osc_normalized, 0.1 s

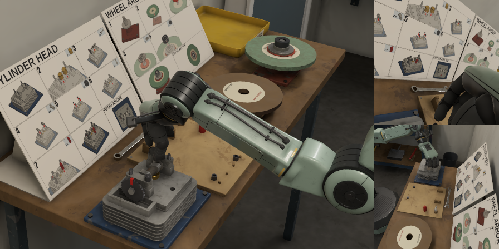R 672 153 114, 6 -4 -100, 90 -44 7, 6, tips 23 36 129, 25 71 129, 8 53 90, -13 48 80. Camera -161 905 918, 58 -60 -55, -69 -72 5

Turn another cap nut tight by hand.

[0.018, 0.035, -0.002, 0.000, 0.000, 0.004, 0.91, 0.000, 0.000, 0.000, 0.000, 0.000, 0.000, 0.000, 0.000, 0.000, 0.000, 0.000, 0.000]
